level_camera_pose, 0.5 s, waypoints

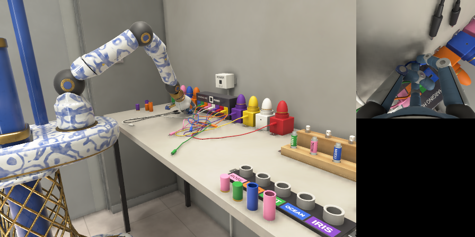R 42 350 1418, 33 71 63, 32 -71 63, 16, tips 0 27 99, 12 3 144, -7 3 143. Base. Camera 360, -2 26 97, 100 7 0
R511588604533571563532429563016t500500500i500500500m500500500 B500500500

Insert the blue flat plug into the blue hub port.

R506587602545571554545430555001t500501504i490497494m510494493
